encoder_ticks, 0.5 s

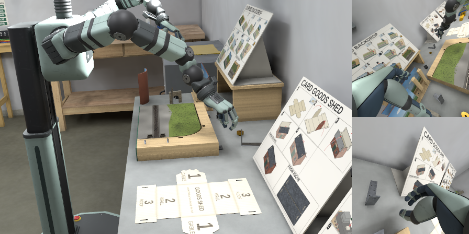R joints 115 37 33 82 46 19 10, 623 -399 97, 22 3 -98, 61 -78 11, 20, tips 12 24 105, 20 56 105, 5 56 105, -9 34 55. L joints 120 58 82 119 58 -10 -39, 462 140 267, -13 -28 -95, -91 42 0, 81, tips 13 10 103, 18 -89 104, 3 -89 105, -11 -90 102. Torso joints 783. Base. Camera 413 -1608 590, 3 94 -35, 100 -5 -5
3358,2464,2418,2979,2568,2265,2158,20,12,24,105,20,56,105,5,56,105,-9,34,55,3414,2711,2984,3406,2708,1939,1607,81,13,10,103,18,-89,104,3,-89,105,-11,-90,102,783,0,0,2048

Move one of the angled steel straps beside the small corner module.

3357,2445,2378,2930,2423,2177,1931,20,12,23,105,20,55,105,5,55,105,-9,34,55,3415,2711,2984,3406,2708,1939,1607,81,13,10,103,18,-89,104,3,-89,105,-11,-90,102,783,0,0,2048
